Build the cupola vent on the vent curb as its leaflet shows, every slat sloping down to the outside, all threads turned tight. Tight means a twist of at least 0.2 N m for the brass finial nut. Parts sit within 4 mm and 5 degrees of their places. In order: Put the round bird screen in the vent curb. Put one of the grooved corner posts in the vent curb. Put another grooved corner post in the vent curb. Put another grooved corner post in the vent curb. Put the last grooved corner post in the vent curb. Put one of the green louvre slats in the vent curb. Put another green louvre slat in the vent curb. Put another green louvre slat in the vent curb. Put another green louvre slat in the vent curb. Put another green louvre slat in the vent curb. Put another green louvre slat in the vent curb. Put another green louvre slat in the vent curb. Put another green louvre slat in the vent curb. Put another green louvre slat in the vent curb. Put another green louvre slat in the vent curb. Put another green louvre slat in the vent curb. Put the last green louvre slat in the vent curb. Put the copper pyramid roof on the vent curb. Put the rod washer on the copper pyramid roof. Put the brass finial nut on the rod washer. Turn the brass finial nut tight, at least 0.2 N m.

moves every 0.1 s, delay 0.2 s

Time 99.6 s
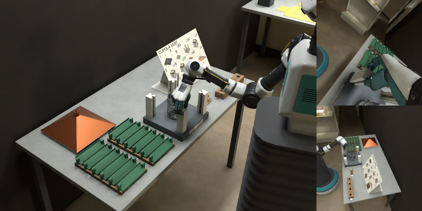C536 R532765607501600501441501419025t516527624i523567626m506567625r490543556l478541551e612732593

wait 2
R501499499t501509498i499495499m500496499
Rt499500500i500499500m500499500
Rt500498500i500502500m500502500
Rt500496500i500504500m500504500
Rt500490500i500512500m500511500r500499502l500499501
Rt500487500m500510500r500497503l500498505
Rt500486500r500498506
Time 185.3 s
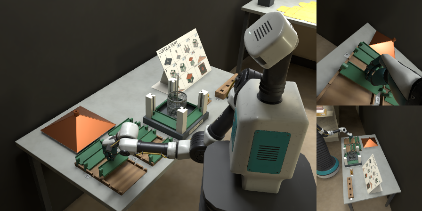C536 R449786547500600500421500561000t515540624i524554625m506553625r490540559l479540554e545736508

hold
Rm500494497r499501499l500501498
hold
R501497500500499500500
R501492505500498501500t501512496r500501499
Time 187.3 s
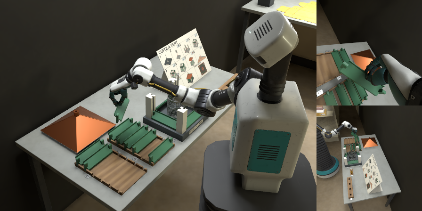C536 R456741588496600505401496510000t515540624i524554626m506553625r490543556l478542551e553717555

hold
B500499499
B499495498
B497489496
B495483494
B494477492
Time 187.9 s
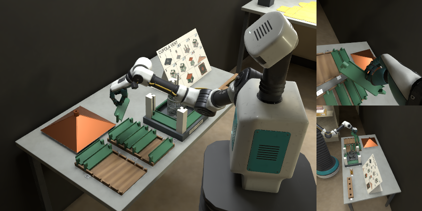C536 R457741589496600505401496510000t515540624i524554626m506553625r490543556l478542551e554716557

B493472490
B491468488
B490464487
B489461486
B488459485
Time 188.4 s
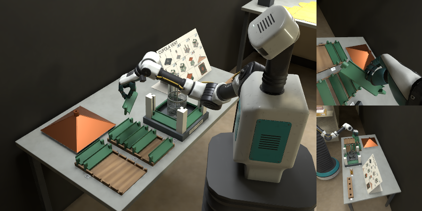C536 R468741608496600505401496514000t515540624i524554626m506553625r490543556l478542551e565716573

B488457484
B488456484
B488456484
B488457484
B489459484
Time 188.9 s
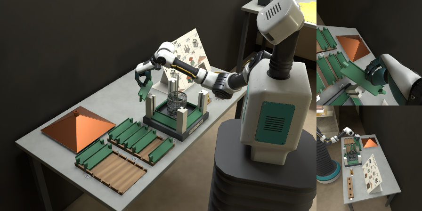C536 R487741635497600505402496519000t515540624i524554626m506553625r490543556l478542551e581716594

B489462485
B490464487
B491467489
B492472490
B494478491
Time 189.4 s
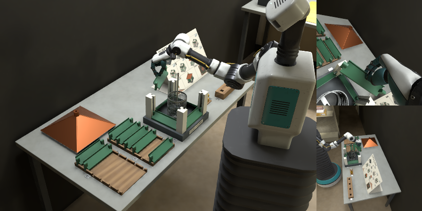C536 R504741657497600505403496524000t515540624i524554626m506553625r490543556l478542551e594717610

B496483493
B497488496
B498494498
hold
hold
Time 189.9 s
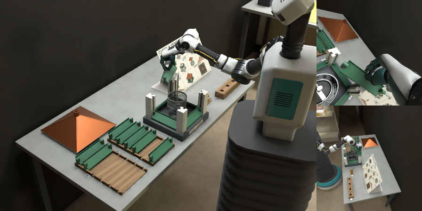C536 R514741670497600506404496527000t515540624i524554626m506553625r490543556l478542551e604717620

hold
hold
hold
hold
hold
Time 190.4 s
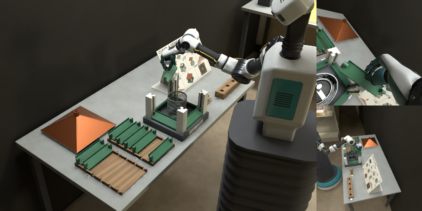C536 R514741670497600506404496527000t515540624i524554626m506553625r490543556l478542551e604717620

hold
R505497500501496498500
R511496502501491495500
R519494504502483492500
R525493504502476491500t500512496i499496499m499493497
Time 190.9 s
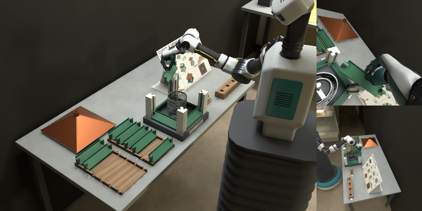C536 R516741671499600506403497524000t515540624i524554626m506553625r490543556l478542551e604715622

R527493499502471491500
R526494493501468493500
R523496485500466495500
R521499481499465498500
R520501478498466501500
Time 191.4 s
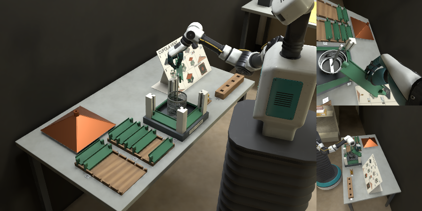C536 R528739671509599512403511477000t515540624i524555626m506553626r490543556l478542551e610707629

R521504478498467503500
R520507479498470504500
R517510482498474504500
R511514487499482503500
R506516492499490502500
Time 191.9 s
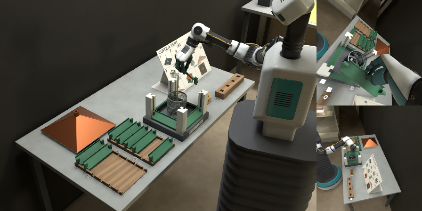C536 R538742661498599512431507428000t515540624i524555626m506553626r490543556l478542551e620703633

R502514495
R501509497
R500504499
R500501499
hold
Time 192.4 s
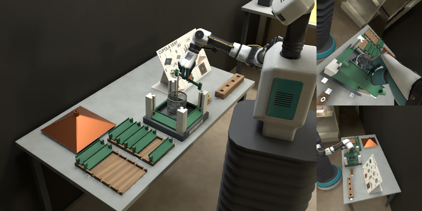C536 R540749658494599510441505419000t515540624i524555626m506553626r490543556l478542551e621705632

hold
hold
R501499500499498499500
R501499500498495499500
R501499500497494499500t499512495m500494496
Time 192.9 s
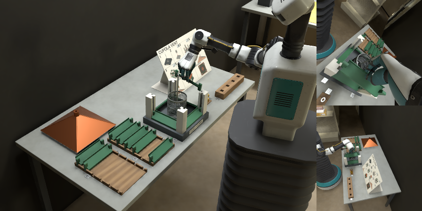C536 R540749658494599510442505419000t515540624i524555626m506553626r490543556l478542551e620706631

R501500500497495498500
R501504499
R501506498
R502505497
R503502496
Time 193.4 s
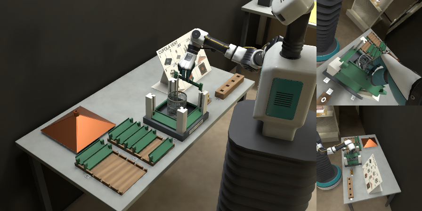C536 R540752659496600506447503415000t514541624i524555626m507553625r490543556l478542551e615707630

R502502497500499499500
R501502499498499498500
R498503500497500497500
R497503501498500496500
R498502500499500497500
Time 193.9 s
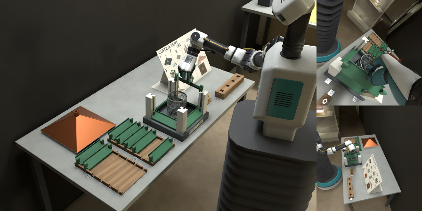C536 R541754658498600503448502415000t514541624i524555626m507553625r490543556l478542551e612708629

R499500500
hold
R501498499500500500500
hold
hold
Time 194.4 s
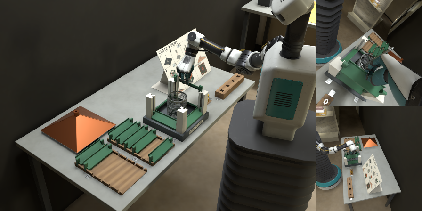C536 R540755659501600502448502415000t515541624i524555626m507553625r490543556l478542551e609709628

R500498498
hold
hold
R501498498
hold
hold
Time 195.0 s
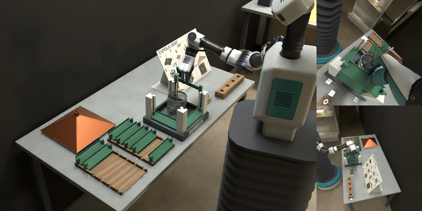C536 R540755659501600502448502415000t515541624i524555626m507553625r490543556l478542551e609709628

hold
R500502499498500499500
R500508499497500499500
R501516499495500502500
R502521499493500506500
R503524500492500508500
R502525500492500509500
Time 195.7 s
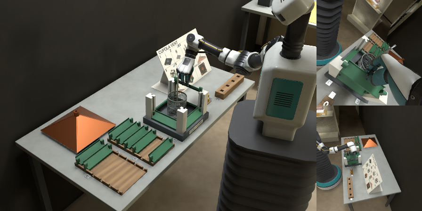C536 R540760659499600496448496415000t515541624i524555626m507553625r490543556l478542551e606709627

R502525500494501508500
R501523499496501506500
R501515497
R500507497
R500501497
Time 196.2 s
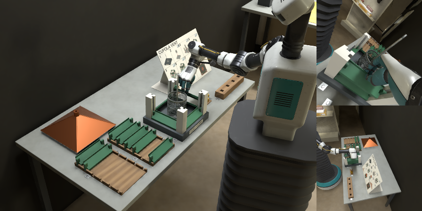C536 R540774659487598485448480417000t514541624i524555626m507554625r490543556l478542551e600709626

R501500497
R501499497
hold
hold
Rt500506498i500497499m499496498
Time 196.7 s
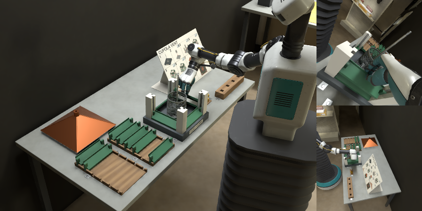C536 R540775659487598485449480417000t514541624i524555626m507554625r490543556l478542551e598709626

Rt499500500i500499500m500499500
R501498498t500498500i500502500m500502500
Rt500496500i500505500m500505500
Rt500493500i499508500m500508500r500499502l500499501
R501498497t500491500i500506499m500509499r500498504l501498505
Rt500495500i500503499m500508500r500499503l500499504
Ri500500499m500507500r500499506l501498504
